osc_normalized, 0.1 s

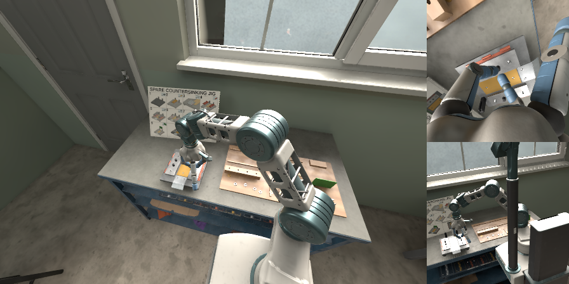R 412 371 83, -1 0 -100, -34 94 0, 5, tips 0 -12 158, 124 0 138, 0 12 157, -123 0 138. Base. Camera 17 182 729, 65 16 -74, 24 -97 0

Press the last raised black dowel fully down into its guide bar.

[0.002, -0.005, -0.020, 0.000, 0.000, 0.000, 1.00, 0.000, 0.008, 0.000, 0.000, 0.000, 0.000, 0.000, -0.009, 0.000, 0.000, 0.000, 0.000, 0.000, 0.000, 0.000]
